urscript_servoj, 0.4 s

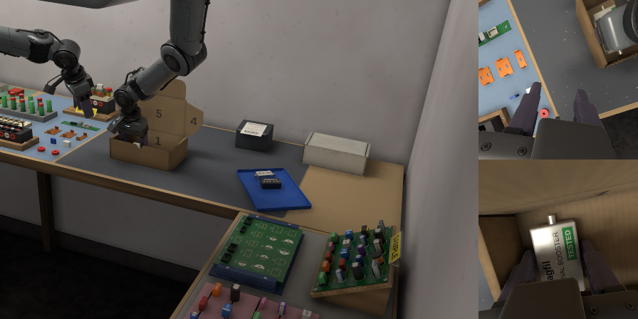R joints 29 -7 -72 43 -21 -53 90, 409 76 22, 22 0 -97, -1 -100 0, 61. L joints -12 42 -36 116 -16 -64 32, 332 212 160, 38 0 -93, -53 -82 -21, 45. Torso joints 773. Base. Camera -976 -685 736, 87 25 -42, 31 -95 9
servoj([0.4985, -0.1216, -1.2653, 0.7526, -0.3730, -0.9175, 1.5663]) # right
rq_move(88) # right
servoj([-0.2054, 0.7329, -0.6308, 2.0291, -0.2795, -1.1130, 0.5605]) # left
rq_move(132) # left
set_torso([0.773])
set_base([0.000, 0.000, 0.0000])

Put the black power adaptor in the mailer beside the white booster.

servoj([0.4609, 0.0042, -1.1565, 1.1253, -0.5655, -1.1585, 1.6783]) # right
servoj([-0.2060, 0.7331, -0.6301, 2.0304, -0.2803, -1.1139, 0.5611]) # left
